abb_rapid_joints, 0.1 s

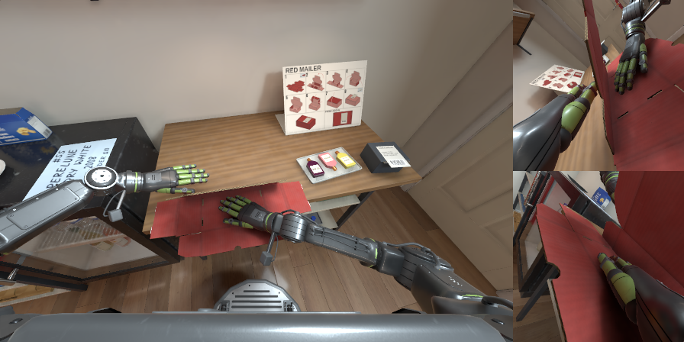R joints 28 33 -71 114 18 -37 22, 353 49 773, 18 29 -94, 49 80 34, 31, tips 56 104 74, 27 144 96, 4 155 100, -18 146 96, -40 123 85. L joints 28 72 -46 103 125 -41 -79, 430 254 862, 24 -29 -93, -28 89 -35, 27, tips 56 -104 74, 26 -143 97, 4 -150 106, -17 -142 101, -40 -124 85. Torso joints 412. Base. Head 0 50. Camera 97 1 1377, 64 0 -77, 0 -100 0
T_ROB_R: MoveAbsJ [27.9,32.5,-71.3,114.2,17.9,-37.1,22.2], vmax, fine, tool0;
T_ROB_R: g_MoveTo 30.7;
T_ROB_R: Set_thumb [55.8,103.9,74.4];
T_ROB_R: Set_index [26.7,144.3,95.9];
T_ROB_R: Set_middle [4.2,154.8,100.0];
T_ROB_R: Set_ring [-17.9,146.0,95.7];
T_ROB_R: Set_little [-39.6,122.8,85.3];
T_ROB_L: MoveAbsJ [27.9,71.9,-46.0,102.7,125.1,-41.0,-79.1], vmax, fine, tool0;
T_ROB_L: g_MoveTo 27.3;
T_ROB_L: Set_thumb [56.0,-104.2,73.7];
T_ROB_L: Set_index [26.4,-143.0,96.5];
T_ROB_L: Set_middle [4.3,-150.0,106.4];
T_ROB_L: Set_ring [-17.3,-141.9,101.4];
T_ROB_L: Set_little [-39.8,-123.6,84.6];
Set_torso [411.9];
Set_base [0.0,0.0,0.0];
Set_head [0.1,50.0];

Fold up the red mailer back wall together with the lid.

T_ROB_R: MoveAbsJ [29.3,31.8,-72.6,113.2,19.9,-40.3,21.7], vmax, fine, tool0;
T_ROB_R: g_MoveTo 15.7;
T_ROB_R: Set_thumb [55.7,104.0,74.4];
T_ROB_R: Set_index [27.7,136.9,104.0];
T_ROB_R: Set_middle [5.2,141.8,113.0];
T_ROB_R: Set_ring [-17.1,144.1,97.9];
T_ROB_R: Set_little [-39.7,122.8,85.2];
T_ROB_L: MoveAbsJ [27.6,73.3,-48.6,105.3,121.1,-41.1,-73.8], vmax, fine, tool0;
T_ROB_L: g_MoveTo 28.4;
T_ROB_L: Set_thumb [59.2,-102.8,73.9];
T_ROB_L: Set_index [26.5,-143.1,96.5];
T_ROB_L: Set_middle [4.3,-153.2,102.1];
T_ROB_L: Set_ring [-18.0,-145.0,97.3];
T_ROB_L: Set_little [-40.0,-124.8,83.7];
Set_base [0.0,0.1,0.0];
